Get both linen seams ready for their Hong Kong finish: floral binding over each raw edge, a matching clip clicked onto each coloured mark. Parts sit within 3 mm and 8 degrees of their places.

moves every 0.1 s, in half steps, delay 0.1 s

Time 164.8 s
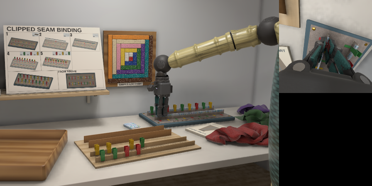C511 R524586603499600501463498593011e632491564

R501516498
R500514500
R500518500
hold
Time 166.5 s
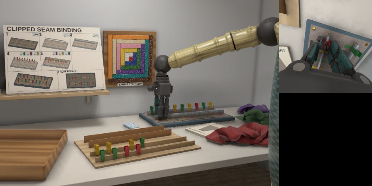C511 R525585603499600501463499593028e632491564

R491458478
R483464456
R475474430501498498500
R469486409
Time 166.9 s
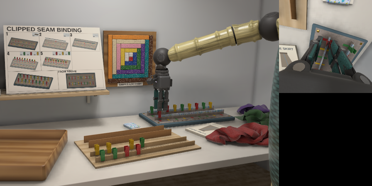C511 R523577598499600501463499593028e633485563

R467496403500498500500
R467500403499496502500
R465502402
R464502401498496499500
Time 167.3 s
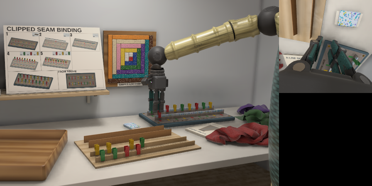C511 R516575578499600501461498592028e629481561

R464502399498496499500
R466502400500496500500
R467502403500496500500
R465502402498496499500
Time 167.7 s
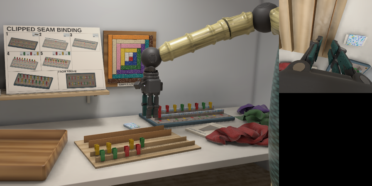C511 R508576554499600501459498591028e619477558

R465502402498496499500
R465502402
R466502400500498500500
R465504404500496500500
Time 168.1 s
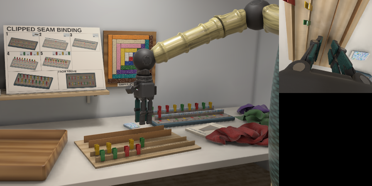C511 R501577535500600501456499590028e611475554

R469512411
R475520424
R483526450
R491526476
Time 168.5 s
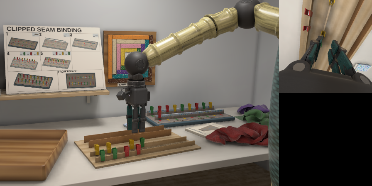C511 R495579516500600501455499589028e600475549

R498516493
hold
hold
hold
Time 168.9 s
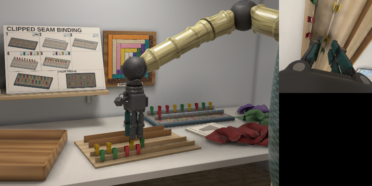C511 R493583513500600501455499589028e597477548

R501508498
R501518498
R499528497
R498532499
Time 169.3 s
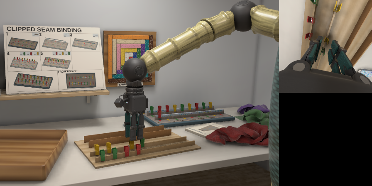C511 R494585513500600501455499589028e597478548

R500532500
R500528500499500502500
R501522498
R500514500
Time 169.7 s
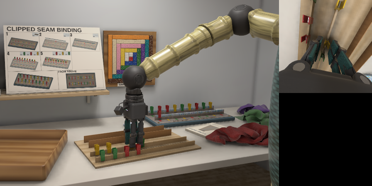C511 R493592513499600500455499589028e595482548

hold
R500500500
R500498500500500500472
hold
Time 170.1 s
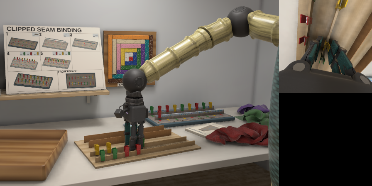C511 R493593513499600501455499589028e595483548

R500500500
hold
R500498500
R500490500
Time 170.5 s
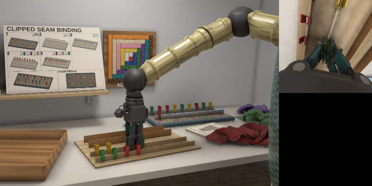C511 R493593513499600500455499589011e595483548

R500478500
R501460498
R501448503
R509440522
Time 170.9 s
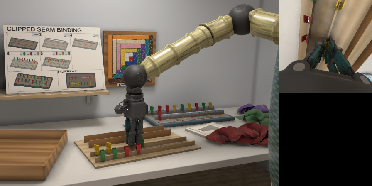C511 R493587513499600501455499589011e597478548

R522440547
R534456575
R541476592498502499500
R542488601501504498500
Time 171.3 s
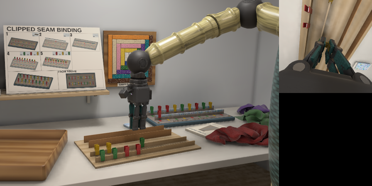C511 R498577522499600501455499589011e606474551

R544494601501504498500
R544498601
R544500601502504501500
R544498601502504501500
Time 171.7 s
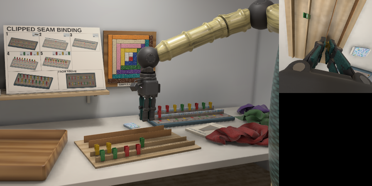C511 R508575547500600500457500590011e622476558

R544496601502504501500
R545498599
R545498599501504498500
R544498601
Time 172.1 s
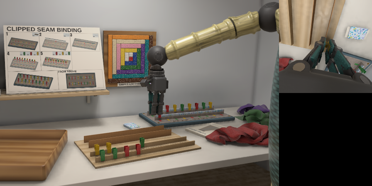C511 R517574566499600501459499591011e631478561

R542498601502504501500
R543498599
R545500599502502501500
R540504594500502500500
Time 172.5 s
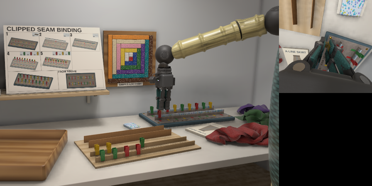C511 R526574588499600501462499592011e639481563

R536510582
R523518556
R513522530503500499500
R503514509
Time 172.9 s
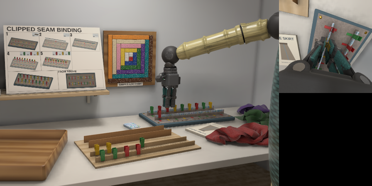C511 R534576606499600500463500593011e642485565

hold
hold
hold
R500500500
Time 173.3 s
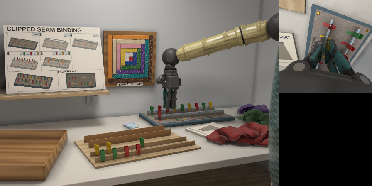C511 R534578607500600501463499593011e642486565

hold
hold
hold
R499500497
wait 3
R500508500
R501518498
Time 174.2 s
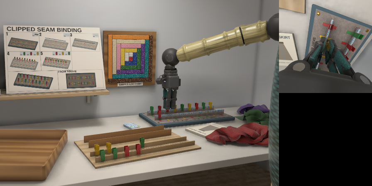C511 R534579607500600501463499593011e642487565

R501526498
R500524500
R500520500
R500516500
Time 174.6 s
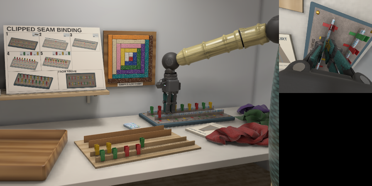C511 R534584607500600501463499593011e641489565

R501516498
R501518498
R500518500
R500518500
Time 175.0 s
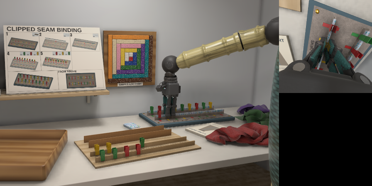C511 R535587607500600501463499593011e641491565

R500520500
R500524500
hold
hold
R500516500
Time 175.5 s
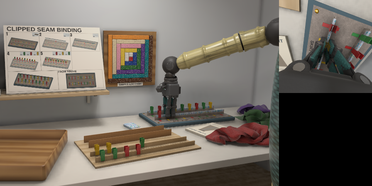C511 R535588607499600501463499593011e641491566

R500508500
R500502500
R500498500500500500517
hold
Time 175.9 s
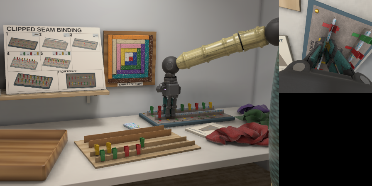C511 R535588607499600501463499593011e641491566

hold
hold
R498498499
R498488499
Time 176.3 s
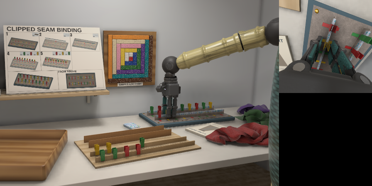C511 R534588607499600501463499593028e641491566

R500476500
R500462500
R499456496
R491458476
